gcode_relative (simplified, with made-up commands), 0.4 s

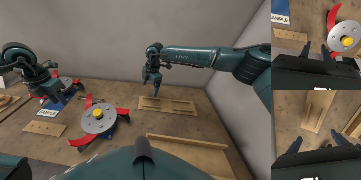R 511 -51 166, 0 1 -100, -87 -49 0, 98. L 358 353 205, 0 0 -100, -14 -99 0, 36. Base. Camera 112 5 526, 73 4 -68, 6 -100 0

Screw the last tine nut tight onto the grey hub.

T2 G91 G1 X-6.1 Y20.7 Z-0.7 A-0.2 B-0.1 C1.7 S36.1
